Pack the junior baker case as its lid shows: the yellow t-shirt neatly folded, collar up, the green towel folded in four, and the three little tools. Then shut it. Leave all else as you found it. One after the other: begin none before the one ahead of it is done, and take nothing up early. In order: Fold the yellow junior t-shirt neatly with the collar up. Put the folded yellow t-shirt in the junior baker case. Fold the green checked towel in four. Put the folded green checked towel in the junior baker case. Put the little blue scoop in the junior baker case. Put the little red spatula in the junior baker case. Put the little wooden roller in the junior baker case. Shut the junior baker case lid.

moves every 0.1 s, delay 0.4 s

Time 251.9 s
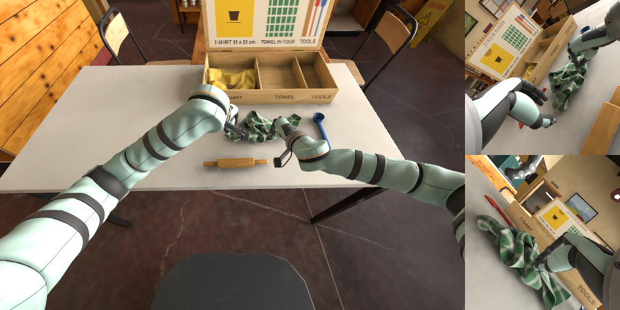C558 R535620348484585549474448581000t513533606i516540605m504539606e613578273 L500602334502600506473506404028t513481605i518440605m503440605e430593285 E500546

R511485502501499500500e508484498 L513507504506494499500t500503501i500499500
R514487503502498501500e509487495 L514508505506493499500
R515489504502498501500e509489493 L513510506505493499500i500499500
R516491505502498500500e507491494 L512511506505494499500
R515493505502498500500e506492494 L510510505505495499500
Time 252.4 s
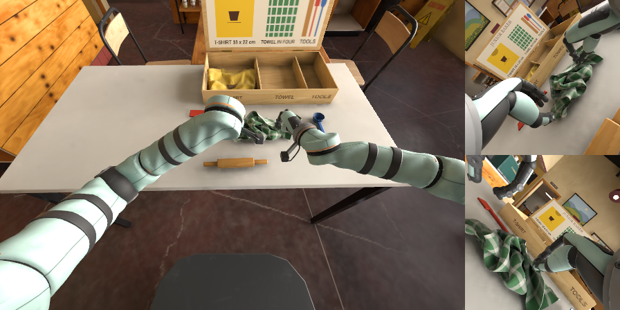C558 R539612349484585550473448581000t513533606i516540605m504539606e616573273 L506605337502599513482513403021t513477604i518443605m503443605e435595285 E500546

R512495504e505495495 L507509504504496499500
R510496503501499501500e503497497 L505507504503497499500
R508498502 L504505503502498500500
R504498501501499500500 L502502501
hold
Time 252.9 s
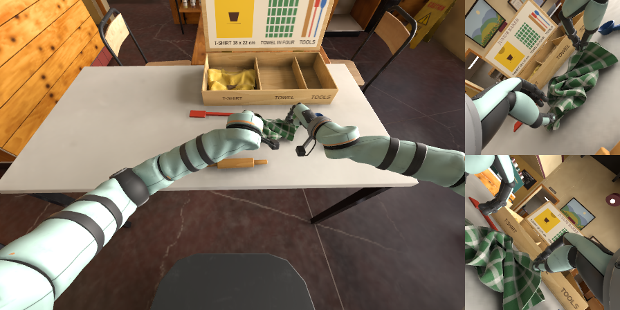C558 R547609352481583552471445578000t513533606i516540605m504539606e621567269 L512612341501597523494523403023t513479604i518442605m503443605e442596284 E500546

hold
hold
hold
L499501500500499500500
L500505501
L500508501
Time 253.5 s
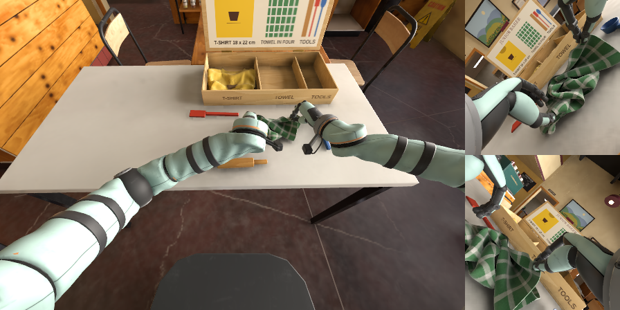C558 R550608353479582553470443577000t512533606i516540605m504539606e623565268 L514614342500597525496525403023t513479604i518442605m503443605e444596284 E500546

L500510502500500499500
L500511503
L500511502
L500508501
L500505501
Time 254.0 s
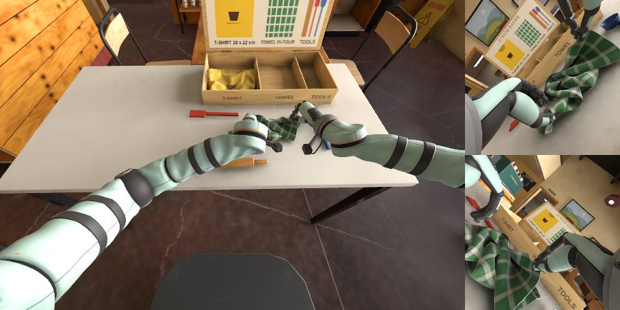C558 R550608353479582553470443577000t512533606i516540605m504539606e623565268 L514617343500597525497525403023t513479604i518442605m503443605e444596284 E500546

hold
L499499499
hold
hold
Lt500495500i500504500m500504500
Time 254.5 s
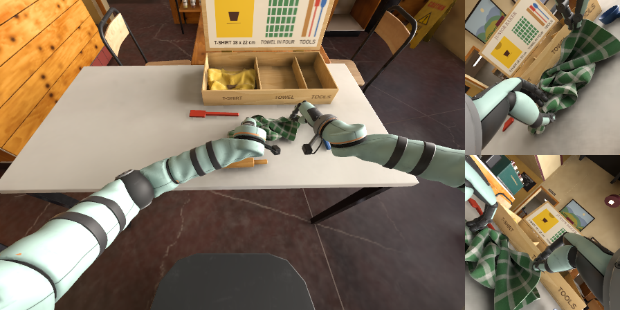C558 R550608353479582553470443577000t512533606i516540605m504539606e623565268 L515622344501597524497524403023t513479604i518442605m503443605e444597283 E500546

hold
Lt500495500i500504500m500504500
Lt500496500i500504500m500505500
Lt500496500i500504500
Lt500496500i500504500m500505500
Lt500495500i500504500m500505500
Lt500495500i500504500m500505500
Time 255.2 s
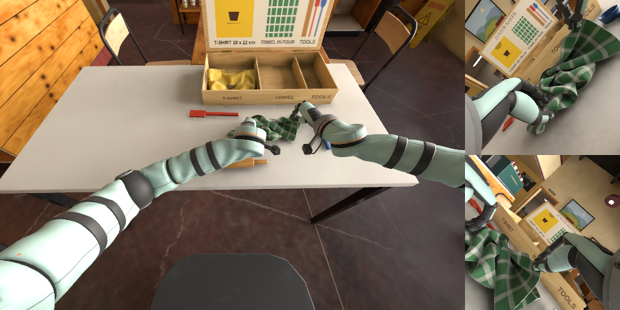C558 R550608353479582553470443577000t512533606i516540605m504539606e623565268 L515623344501597524497524403015t513474604i518446605m503447605e444597283 E500546

Lt500495500i500505500m500505500
Lt500495500i500505500m500505500
Lt500494500i500505500m500506500
Lt500493499i500506499m500507499
Lt500496499i500507498
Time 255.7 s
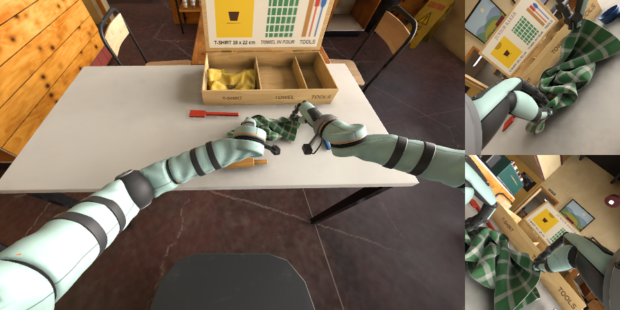C558 R550608353479582553470443577000t512533606i516540605m504539606e623565268 L515623344501597524497524403002t513468605i518452605m503454605e444597283 E500546

Lt500495498m501504498
Lt501488497i499506498m501505497
Lt501482494i498508497m501507496
Lt501479493i498510496m501508496
hold
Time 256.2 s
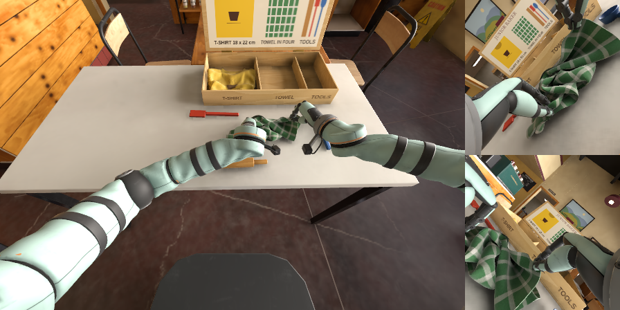C558 R550608353479582553470443577000t512533606i516540605m504539606e623565268 L515623344501597524497524403000t513469606i518456606m502458607e444597283 E500546

Lt502480493
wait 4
R499496499 L499493500
R499494499 L498488500
R500492499 L497483500e499494505
R501491499500501500500 L495479501501500500500e497492506
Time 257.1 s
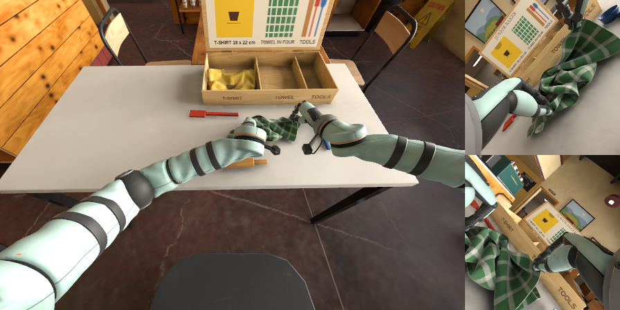C558 R550608353479582553470443577000t512533606i516540605m504539606e623565268 L515623344501597524497524403000t513467606i517456606m503458607e444597283 E500546

R501489499 L492475502504502500500
R501487499500502499500 L490473502507505499500
R501487498500502499500 L486473503508506499500
R500487498500502500500 L483474504508507499500
R500488498500502500500 L483478504507506499500
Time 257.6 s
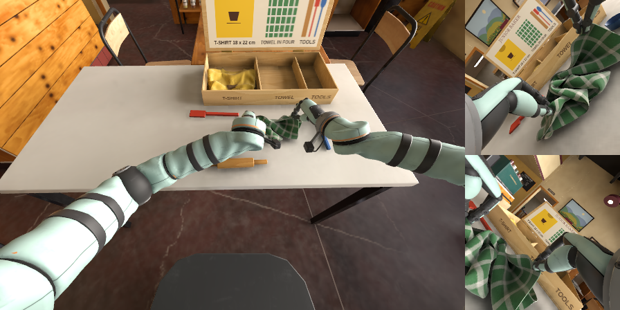C558 R551605353480582553471443577000t513533606i516540605m504539606e623563268 L513615345501597526497526403000t513467606i517456606m503458607e444595285 E500546

R500490498500502500500 L484482503506505499500
R501491498 L486486503505503499500e480491503
R500493498 L489490502504502500500
L494494501
R499497499
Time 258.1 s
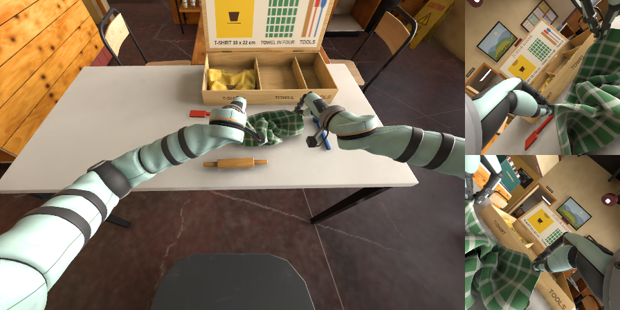C558 R552599353482583553474444578000t513533606i516540605m504539606e624560268 L506602348506592539487539409000t512467606i517456606m503458607e432592287 E500546

hold
hold
hold
hold
hold
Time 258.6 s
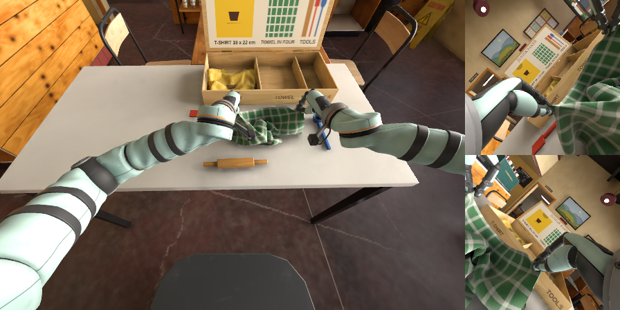C558 R552597352482583553474444579000t513533606i516540605m504539606e624558267 L502598349507590543484543411000t512467606i517456606m503458607e426589287 E500546

hold
hold
hold
hold
hold
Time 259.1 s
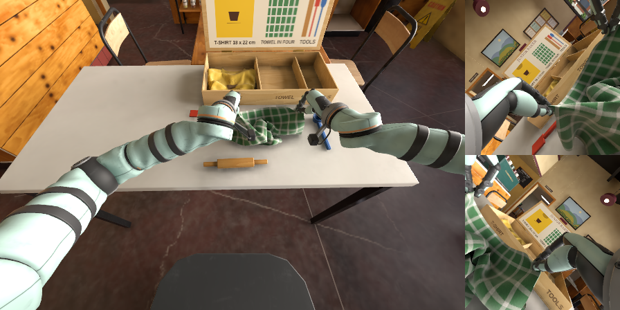C558 R552597352482583553474444579000t513533606i516540605m504539606e624558267 L502599349507590543484543411000t512467606i517456606m503458607e426589287 E500546

hold
hold
hold
hold
hold
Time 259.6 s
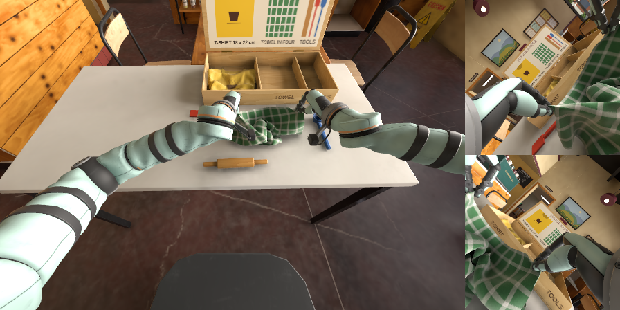C558 R552597352482583553474444579000t513533606i516540605m504539606e624558267 L502599349507590543484543411000t512467606i517456606m503458607e426589287 E500546

hold
hold
hold
hold
hold
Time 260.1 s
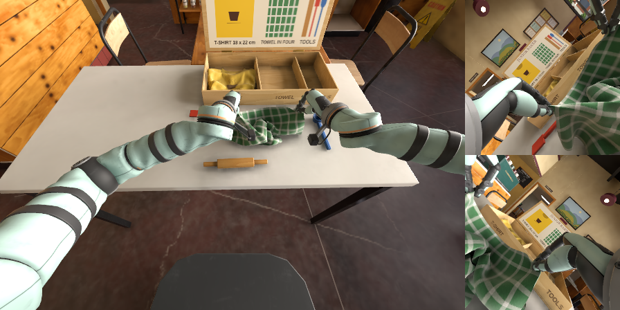C558 R552597352482583553474444579000t513533606i516540605m504539606e624558267 L502599349507590543484543411000t512467606i517456606m503458607e426589287 E500546

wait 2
R500493499501500500500 L498493499502501499500
R501488499502500501500 L496488500503501499500
R501485499503500501500 L496485500503501499500
R501483499503500500500 L496483500504501499500
R501481500503499501500 L496481501505501499500
R501480500504499501500e502490498 L495480501505502498500
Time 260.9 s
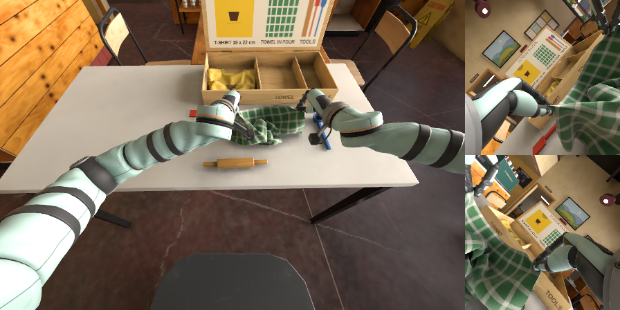C558 R552596352482582554474443578000t513533606i516540605m504539606e625558267 L502597349508589544484545412000t512467606i517456606m503458607e426589287 E500546

R502477500504499501500 L495477501505502498500
R502473500505499502500 L494474501506502498500
R502471500505499502500 L493471502507502498500e491488505
R503469500505499502500 L494468502508502498500e491486506
R503465501506499502500 L494466502509502498500e491486504
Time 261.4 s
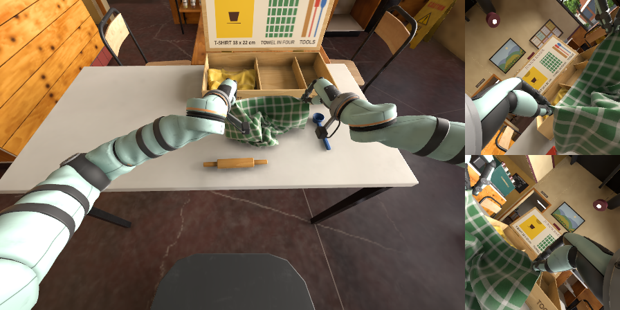C558 R553587353480578559475438574000t513533606i516540605m504539606e626554265 L500588350512585551482552417000t512467606i517456606m503458607e423586288 E500546

R502463501507499502500 L493463502509503498500
R502461500507499502500 L493461502509503497500
R502459501507498502500 L494459503510503497500
R503458502507498502500 L494458503509503497500e493481505
R503458502506499502500 L494457503508502497500e493479506
